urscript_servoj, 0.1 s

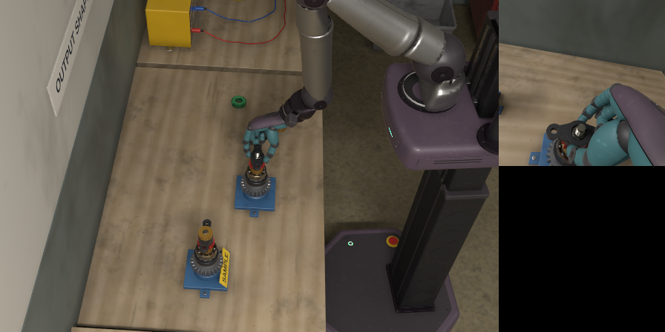R joints 4 57 -7 130 -13 -50 40, 451 -17 170, 16 34 -93, 90 -44 0, 20, tips 14 22 124, 15 69 126, 7 45 62, -10 42 56, -22 42 51. Torso joints 914. Base. Camera 576 1091 1536, -6 -62 -78, -100 7 2
servoj([0.0693, 0.9861, -0.1215, 2.2719, -0.2246, -0.8666, 0.7004])
rq_move(202)
set_thumb([0.014, 0.022, 0.124])
set_index([0.015, 0.069, 0.126])
set_middle([0.007, 0.045, 0.062])
set_ring([-0.010, 0.042, 0.056])
set_little([-0.022, 0.042, 0.051])
set_torso([0.914])
set_base([0.000, 0.000, 0.0000])

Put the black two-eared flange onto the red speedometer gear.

servoj([0.0673, 0.9671, -0.1216, 2.2814, -0.2218, -0.8553, 0.7025])
rq_move(182)
set_thumb([0.014, 0.015, 0.124])
set_index([0.015, 0.076, 0.126])
set_middle([0.007, 0.045, 0.064])
set_little([-0.022, 0.041, 0.051])
